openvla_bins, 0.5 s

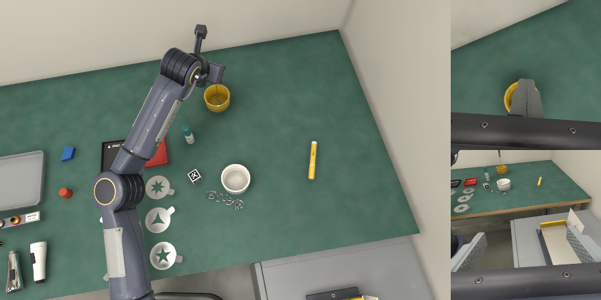R 178 595 435, -1 -73 68, 100 -7 -7, 110. L -33 -232 853, 29 -24 93, 92 35 -20, 0. Camera 880, -5 -37 -93

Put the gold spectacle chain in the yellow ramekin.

128 128 128 128 128 128 255 132 153 191 118 124 130 0
